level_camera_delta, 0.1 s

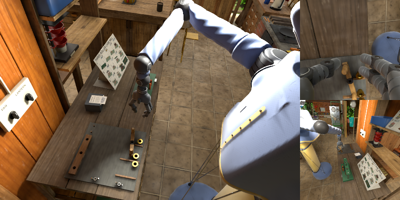R 6 948 788, -2 100 -3, 95 1 -32, 39, tips 0 -32 177, 15 30 178, -15 30 178. Base. Camera 1116, 5 73 69, 100 -7 0

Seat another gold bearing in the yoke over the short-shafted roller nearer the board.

R497508448500502499501t500500500i500500500m500500500 B500500500
